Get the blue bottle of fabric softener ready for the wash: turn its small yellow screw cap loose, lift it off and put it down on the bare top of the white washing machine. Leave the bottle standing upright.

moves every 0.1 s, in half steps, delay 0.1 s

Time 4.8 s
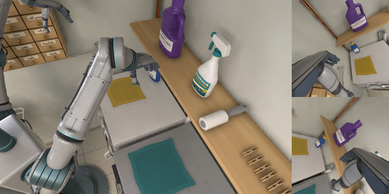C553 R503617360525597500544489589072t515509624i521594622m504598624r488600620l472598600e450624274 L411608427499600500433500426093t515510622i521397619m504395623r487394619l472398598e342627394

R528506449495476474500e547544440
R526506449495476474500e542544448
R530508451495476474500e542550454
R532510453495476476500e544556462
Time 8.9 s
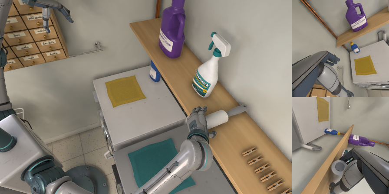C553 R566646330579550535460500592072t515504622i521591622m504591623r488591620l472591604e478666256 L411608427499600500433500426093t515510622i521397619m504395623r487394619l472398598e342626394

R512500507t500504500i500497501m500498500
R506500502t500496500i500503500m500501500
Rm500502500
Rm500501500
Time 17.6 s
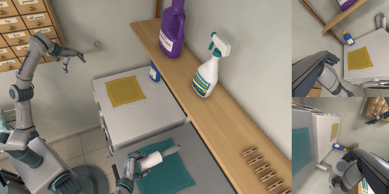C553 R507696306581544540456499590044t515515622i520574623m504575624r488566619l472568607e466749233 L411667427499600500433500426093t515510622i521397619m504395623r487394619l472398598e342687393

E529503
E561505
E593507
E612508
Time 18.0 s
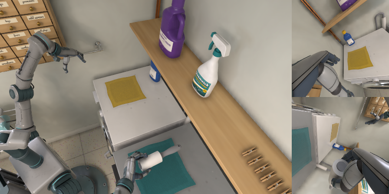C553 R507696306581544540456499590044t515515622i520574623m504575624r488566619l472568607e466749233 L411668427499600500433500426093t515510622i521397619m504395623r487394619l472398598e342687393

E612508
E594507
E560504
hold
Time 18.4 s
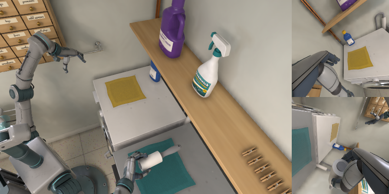C553 R507696306581544540456499590044t515515622i520574623m504575624r488566619l472568607e466749233 L411668427499600500433500426093t515510622i521397619m504395623r487394619l472398598e342687393

hold
hold
hold
Rt501535489m501486496
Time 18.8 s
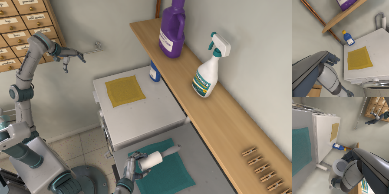C553 R507696306581544540456499590044t515515622i520574623m504575624r488566619l472568607e466749233 L411668427499600500433500426093t515510622i521397619m504395623r487394619l472398598e342687393

hold
R499502502
R487514515
R475528534499502502500
R465536558499504502500 L499500502
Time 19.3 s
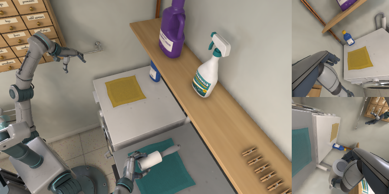C553 R506698307581544540456499590044t515515622i520574623m504575624r488566619l472568607e466750233 L411668427499600500433500426093t515510622i521397619m504395623r487394619l472398598e342687393

R458540578499504502500
R458536588499504502500
R459532592499504502500
R462530595500504503500
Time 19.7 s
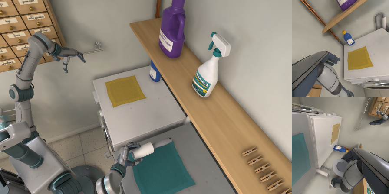C553 R498706323581546536459500591044t515515622i520574623m504575624r488566619l472568607e466750233 L411667427499600500433500426093t515510622i521397619m504395623r487394619l472398598e342687393

R465526594
R467526596500502503500
R467524596500504503500
R465522597499504502500
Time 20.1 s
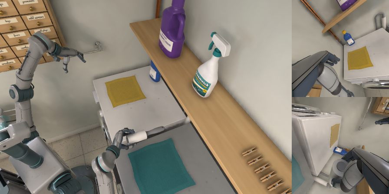C553 R490713344581548533462500593044t515515622i520574623m504575624r488566619l472568607e471740239 L411668427499600500433500426093t515510622i521397619m504395623r487394619l472398598e342687393

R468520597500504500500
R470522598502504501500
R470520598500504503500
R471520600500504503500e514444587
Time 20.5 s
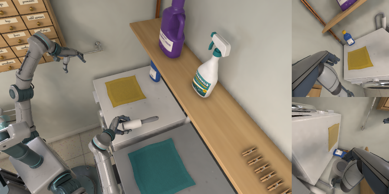C553 R483718365581550530466500594044t515515622i520574623m504575624r488566619l472568607e476726253 L411668427499600500433500426093t515510622i521397619m504395623r487394619l472398598e342687393

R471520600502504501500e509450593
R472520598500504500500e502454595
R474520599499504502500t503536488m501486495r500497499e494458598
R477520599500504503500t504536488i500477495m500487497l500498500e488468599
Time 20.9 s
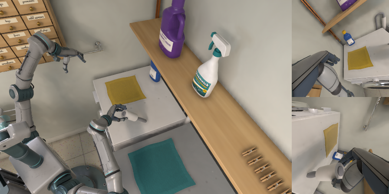C553 R476723387581552527469500595040t514518622i520574623m504572623r488565619l472568607e478714273 L411667427499600500433500426093t515510622i521397619m504395623r487394619l472398598e342686394

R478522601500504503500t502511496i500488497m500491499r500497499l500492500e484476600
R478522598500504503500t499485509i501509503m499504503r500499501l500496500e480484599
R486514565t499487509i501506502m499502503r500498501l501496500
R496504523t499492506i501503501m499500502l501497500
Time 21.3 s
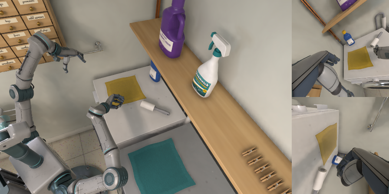C553 R470729411581554523472500596004t516541618i520559622m504561621r488562619l472563608e473708298 L411668427499600500433500426093t515510622i521397619m504395623r487394619l472398598e342687393

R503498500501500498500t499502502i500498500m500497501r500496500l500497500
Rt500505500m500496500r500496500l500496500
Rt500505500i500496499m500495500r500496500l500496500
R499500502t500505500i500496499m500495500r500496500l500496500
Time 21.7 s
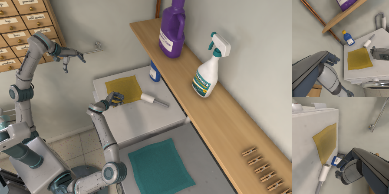C553 R470729411581553523473500596005t515539622i521559622m504558623r488558619l472559608e473708298 L411667427499600500433500426093t515510622i521397619m504395623r487394619l472398598e342687393

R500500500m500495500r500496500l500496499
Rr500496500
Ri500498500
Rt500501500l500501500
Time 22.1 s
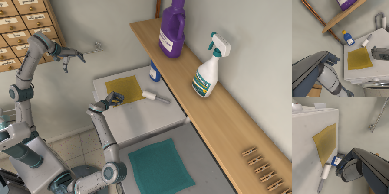C553 R470729412581553523472500596000t515543622i521556621m504552623r488553619l472554607e473708298 L411668427499600500433500426093t515510622i521397619m504395623r487394619l472398598e342687393

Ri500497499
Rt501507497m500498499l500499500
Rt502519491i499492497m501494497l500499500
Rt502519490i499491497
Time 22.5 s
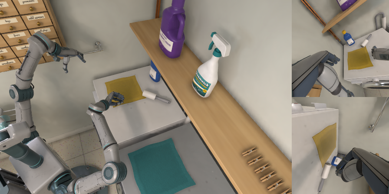C553 R470729412581553523472500596000t515543622i521554621m504552623r488552619l472554607e473708298 L411668427499600500433500426093t515510622i521397619m504395623r487394619l472398598e342687393

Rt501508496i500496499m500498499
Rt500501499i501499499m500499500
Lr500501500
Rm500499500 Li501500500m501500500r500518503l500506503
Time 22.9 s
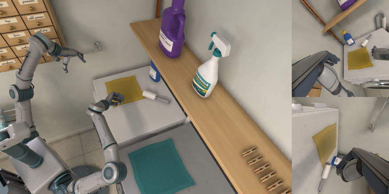C553 R470729412581553523472500596000t515545621i521555621m504551623r488552619l472554607e473708298 L411668427499600500433500426093t515510622i521397619m504395623r487394619l472398598e342687393

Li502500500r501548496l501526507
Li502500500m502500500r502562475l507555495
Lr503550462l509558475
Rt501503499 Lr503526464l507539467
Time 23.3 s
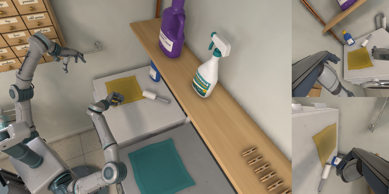C553 R470729412581553523472500596000t515544621i522555621m504551623r488552619l472554607e473708298 L411668427499600500433500426093t515510622i523397619m506395623r489453607l476442602e342687393

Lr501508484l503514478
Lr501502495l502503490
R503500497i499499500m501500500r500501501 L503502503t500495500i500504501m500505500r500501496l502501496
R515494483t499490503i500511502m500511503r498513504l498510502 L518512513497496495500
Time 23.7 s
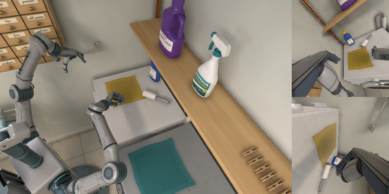C553 R470729412581553523472500596000t515544621i522555621m504551623r488552619l472554607e474708298 L411668427499600500433500426093t515510622i523397619m506395623r491468582l481467573e342687394

R531486468500498497500t499466504i501529502m499532504r499531505l496530499 L538526523493492486500t500495500m500505500
R549484453501496496500t500450501i500540499m500548500r500543501l499541493 L559542533492490482500t500497500m500503500
R563484443502496494500t501460498i500536495m500536498l502534491e524530430 L570552538489488479500i500502501
R568484440502496494500t500476496r501518497l502516494e522536429 L576556535489488477500
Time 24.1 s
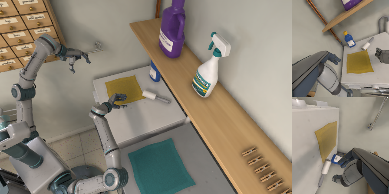C553 R478726404582551525470500596069t515505625i522590623m504590626r487589624l469589604e477711286 L421675433509599495438502422088t515504622i523401620m506401623r491469579l482468571e343691399

R568486440501496496500t500490498m500510498r500512496l502508496e515536431 L576558532490488475500
R567486442501496496500r500508497l501504498e510536434 L574560531489486477500
R569486443502498494500e506536436 L573560529487486475500
R570490444501498496500e502534440 L575562526488488474500
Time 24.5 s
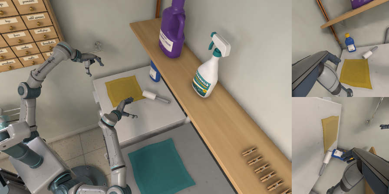C553 R492723392583548529468500595093t515490622i522604619m504604623r487604620l472601599e480718274 L436686439525596489446505416086t515503622i523402621m506402623r491469579l482468571e345696404

R571490443501496496500e499536443 L575564526490486475500
R571492443502496494500e497538446 L575564526489486477500e517534526
R570492444502496494500e494536452 L574564522489486477500e520534523
R571492443500496494500 L577568522487486475500
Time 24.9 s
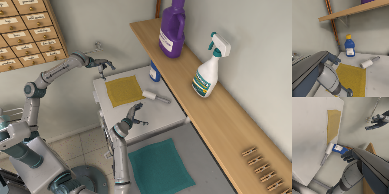C553 R509720378584543532465499593093t515490622i522604619m504605623r487606619l472602598e479728258 L456701445545588484456506410086t515503622i523402621m506402623r491469579l482468571e349705411

R573492444500496494500 L575566521487486475500
R572492446502496494500 L574566519490486475500
R570492447502498494500 L575568518490486475500
R563494452501498496500 L573570517489488477500e537536509
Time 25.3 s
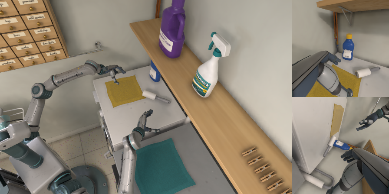C553 R523718368585540535462500592093t515490622i522604619m504605623r487606619l472602598e478732252 L470714449560578482466505406086t515503622i523402621m506402623r491469579l482468571e353709413

R554496460 L573572516489486477500e543538506
R542498470 L572574515490486475500
R528498480 L570570511489488477500
R512498489 L563564507492490485500
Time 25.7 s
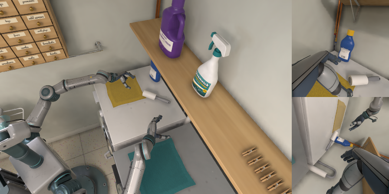C553 R535717359585538537461500592093t515490622i522604619m504605623r487606619l472602598e477735249 L487729452575564483476502403086t515503622i523402621m506402623r491469579l482468571e362717414

R503498497 L551556505497494492500
L537542500
L523530499500498497500
R500500500 L510516498
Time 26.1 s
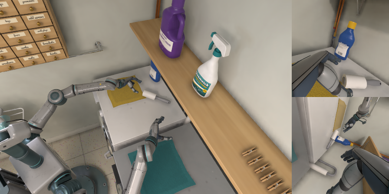C553 R537717357585538536461500592093t515490622i522604619m504605623r487606619l472602598e476736248 L500742453580557483480500402086t515503622i523402621m506402623r491469579l482468571e373723411

hold
hold
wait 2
Lt500501500i500498499m500499500r500499505l500499501
Lt500504500i499496499m499497500r499492522l499495514
